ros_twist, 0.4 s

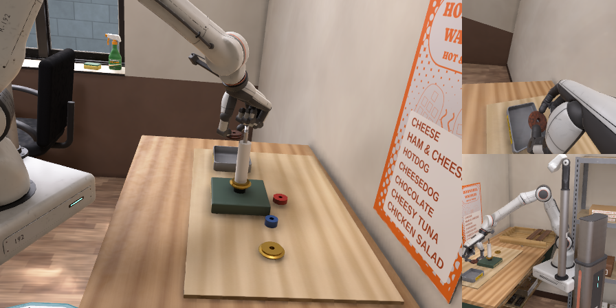R 423 494 934, -15 7 -99, 35 94 2, 19, tips 24 38 156, 24 93 157, 9 64 89, -14 61 80, -31 59 72. Camera 742 -517 1321, -28 88 -39, 94 34 9

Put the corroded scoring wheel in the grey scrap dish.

twist: {linear: {x: -0.032, y: 0.066, z: -0.092}, angular: {x: 0.01, y: 0.01, z: 0.18}}
gripper: {position: 0.004}
thumb: {thumb_x: 0.000, thumb_y: 0.002, thumb_z: -0.003}
index: {index_x: -0.001, index_y: 0.001, index_z: 0.003}
middle: {middle_x: 0.000, middle_y: 0.000, middle_z: 0.000}
ring: {ring_x: 0.000, ring_y: 0.000, ring_z: 0.000}
little: {little_x: 0.000, little_y: 0.000, little_z: 0.000}
